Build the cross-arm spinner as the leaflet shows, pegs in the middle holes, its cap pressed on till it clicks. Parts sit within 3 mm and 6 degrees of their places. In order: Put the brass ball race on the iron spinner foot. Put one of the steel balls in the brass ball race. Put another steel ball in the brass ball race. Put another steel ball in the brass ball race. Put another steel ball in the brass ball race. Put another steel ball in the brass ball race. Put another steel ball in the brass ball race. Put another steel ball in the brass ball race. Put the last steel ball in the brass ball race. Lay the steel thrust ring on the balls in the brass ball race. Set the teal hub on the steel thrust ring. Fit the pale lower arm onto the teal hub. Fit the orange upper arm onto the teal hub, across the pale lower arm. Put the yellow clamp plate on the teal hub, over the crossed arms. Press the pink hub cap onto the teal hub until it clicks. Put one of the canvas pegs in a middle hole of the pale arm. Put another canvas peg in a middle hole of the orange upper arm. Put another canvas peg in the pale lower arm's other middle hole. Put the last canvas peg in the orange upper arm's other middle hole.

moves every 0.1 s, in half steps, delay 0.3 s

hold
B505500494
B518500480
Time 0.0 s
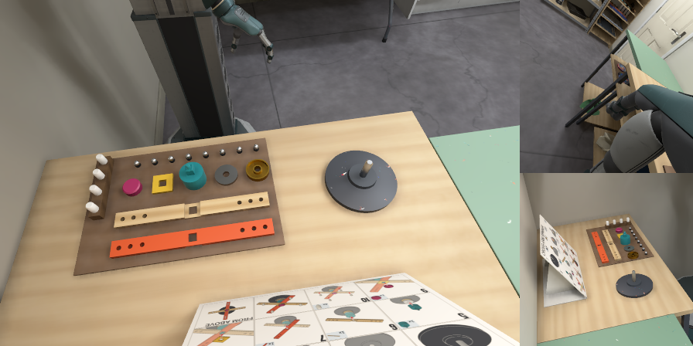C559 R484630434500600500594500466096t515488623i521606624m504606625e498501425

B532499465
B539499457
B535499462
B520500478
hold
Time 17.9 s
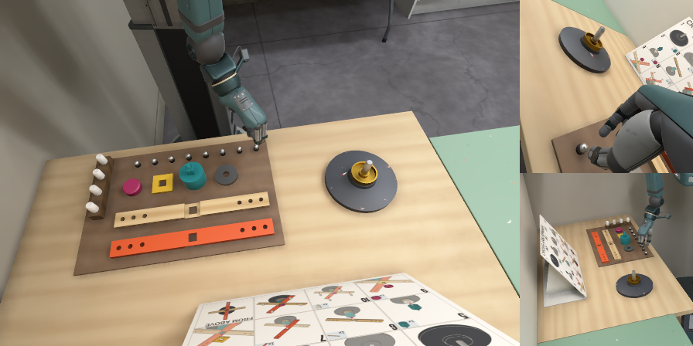C559 R486636359500600500564500423009t515530624i515563625m506543573e467496376

R503534502500498500500
R502546504
R502540501
R502526501
hold
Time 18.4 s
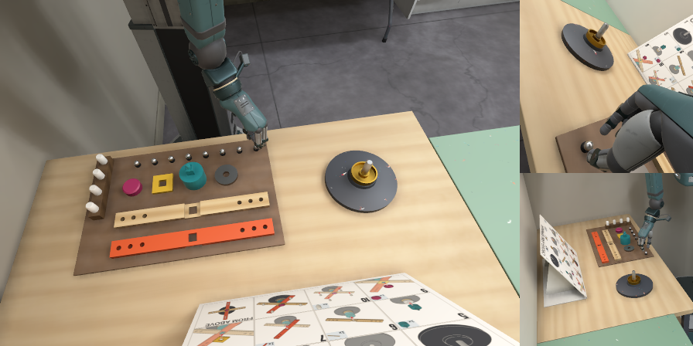C559 R486641359500600500564500423013t515527624i515567626m506543574e468499375

hold
hold
Rt500505500i500494500
hold
Rt500505500i501493500
Rt500504500i501493500
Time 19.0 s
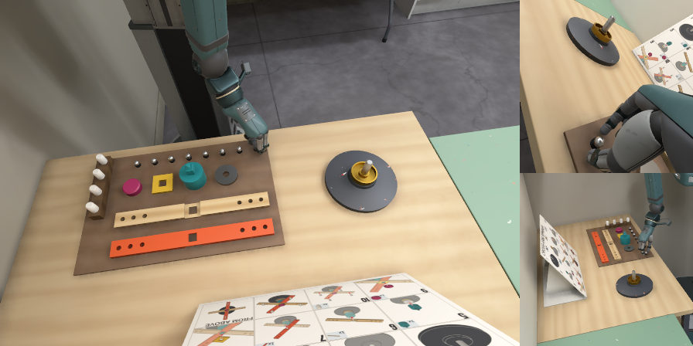C559 R487645359500600500564500423013t515527624i515567626m506543574e469505374

Rt500504500i501494500
Rt500504500i500498499
Rt500502499i500495498
Rt500505498i501491497m500500498
Rt501509497i502487496m500500497
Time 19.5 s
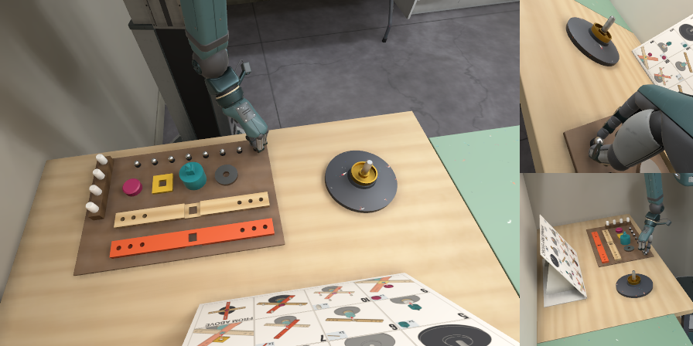C559 R487645359500600500564500423003t515533625i516559627m506543574e469505374

Rt501511497m500500497
R500494500m500500497
R501484498m500500497
R514478492500498500500m500500497
R532480482500496500500m500500497
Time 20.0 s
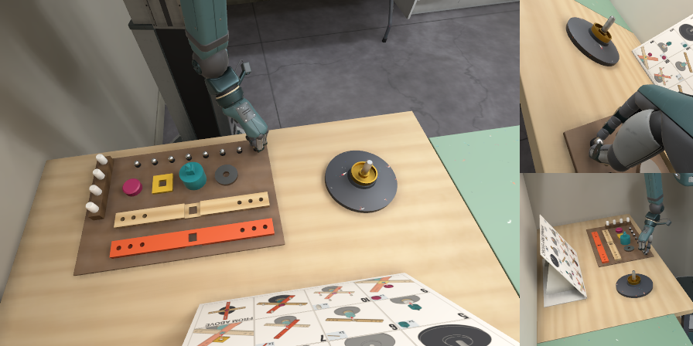C559 R487645359500600500564500423002t515533624i516557626m506544572e469505374

R551482470500494500500
R570482458500494500500i502490497m500500497
R583478452500494500500
R588476450500494500500
R591476450500494500500m500500497
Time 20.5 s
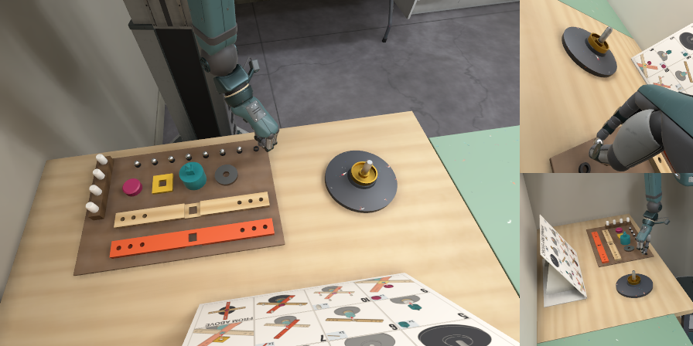C559 R494641355500600500567500425002t515533624i516557626m506544568e469500376

R591478450498494499500
R591478450498494499500
R591478450500494500500t502511497m500501499
R589476449500496500500
R586478449498496499500
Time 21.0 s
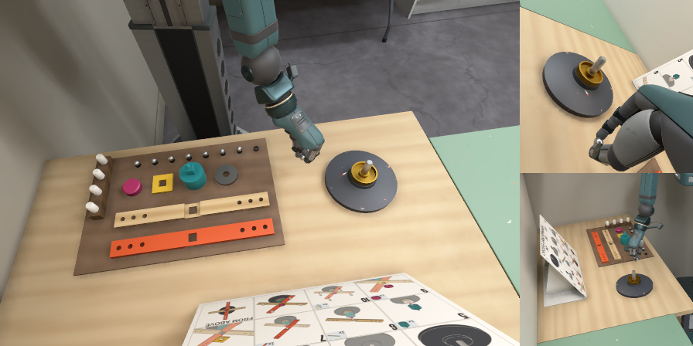C559 R518635341500600500571500429002t515533624i517557626m506544564e473499380

R574484458498496499500
R559492468
R538498479
hold
R504500498
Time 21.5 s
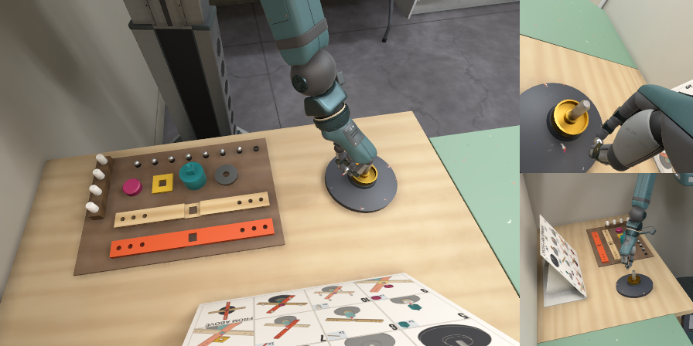C559 R539630329500600500574501432003t515533624i517557626m506545563e477506381

hold
hold
R507508511500498500500
R514518523500494500500
R516524524
R513524517500496500500
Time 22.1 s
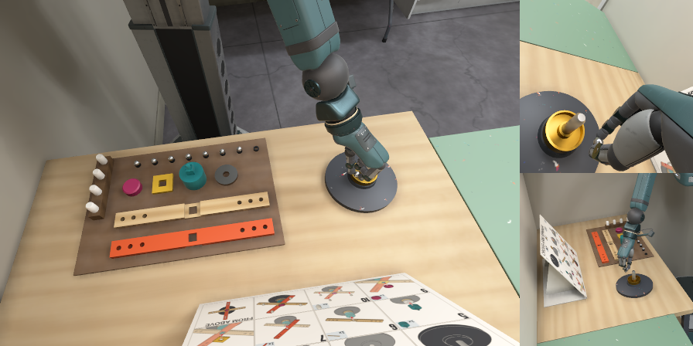C559 R543630327500600500574500432003t515533624i517557626m506545563e478510381

R508520510
R504516505
R502508501
hold
hold
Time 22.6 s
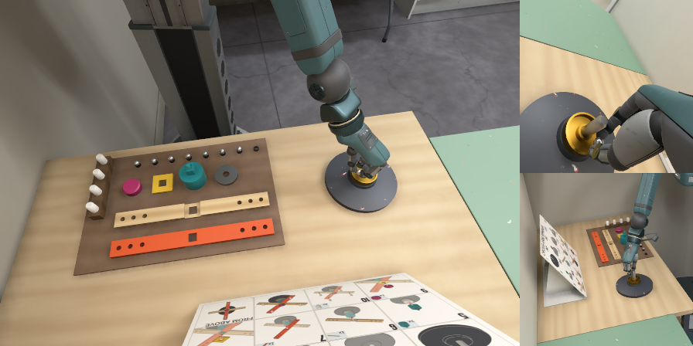C559 R546636331500600500576500435003t515533624i517557626m506545563e480514383

R499500502t502508497i501492497
Rt500503499i500497499
Rt500499500i500501500
Rt500497500i500503500
Rt500495500i500505500
Rt500495500i499507499m500498503
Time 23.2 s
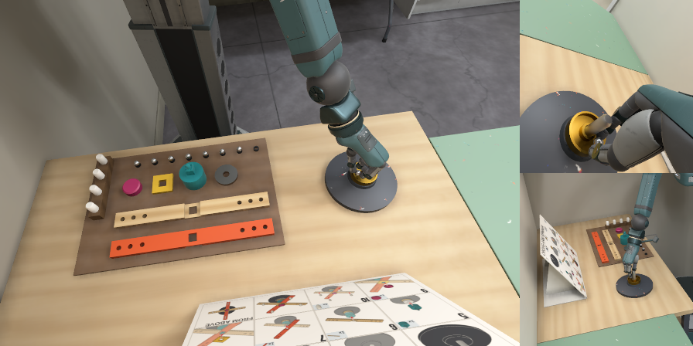C559 R546637332500600500576500435003t515533624i516557626m506545563e480515383

Rt500498500i499505499m500497505
Rt500501500i499502500m500499507
R498496499m500500505
R495478501
R488460504t500498500i500502500m500500502
